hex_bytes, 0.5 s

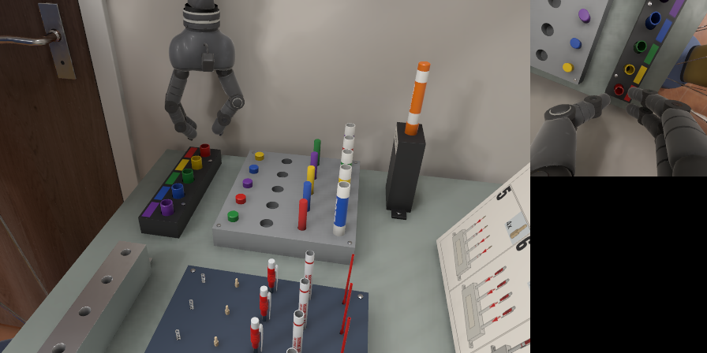R -115 362 732, -6 100 -2, -98 -6 -17, 27, tips 0 -25 176, 15 24 178, -15 24 178. Camera 418, 0 55 84, 100 1 0

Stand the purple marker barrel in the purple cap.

8018008008008008000008004CE811800B4B808800B56807
